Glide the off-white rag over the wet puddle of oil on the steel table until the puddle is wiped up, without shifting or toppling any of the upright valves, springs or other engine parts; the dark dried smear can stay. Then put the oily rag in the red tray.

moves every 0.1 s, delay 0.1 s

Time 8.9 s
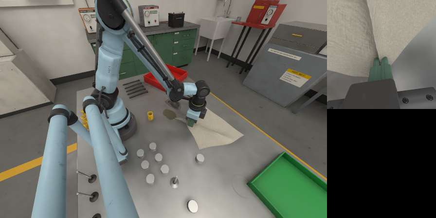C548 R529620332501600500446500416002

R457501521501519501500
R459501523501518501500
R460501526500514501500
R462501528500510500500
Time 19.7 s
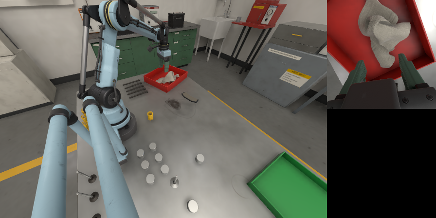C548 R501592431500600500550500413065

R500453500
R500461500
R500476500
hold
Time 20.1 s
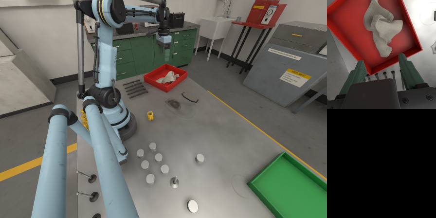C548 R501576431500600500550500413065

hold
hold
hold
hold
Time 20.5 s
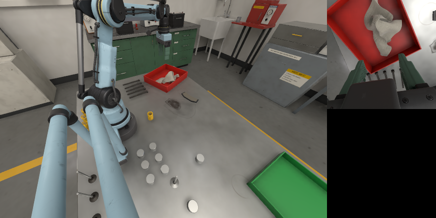C548 R501576431500600500550500413065

hold
hold
hold
hold
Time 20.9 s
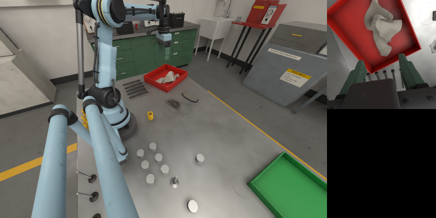C548 R501576431500600500550500413065

hold
hold
hold
hold
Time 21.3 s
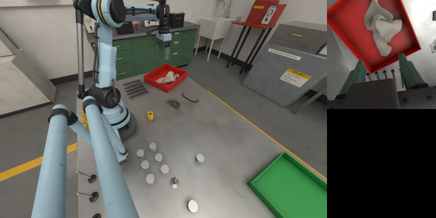C548 R501576431500600500550500413065

hold
hold
hold
hold
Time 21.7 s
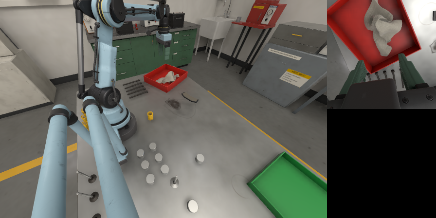C548 R501576431500600500550500413065

done
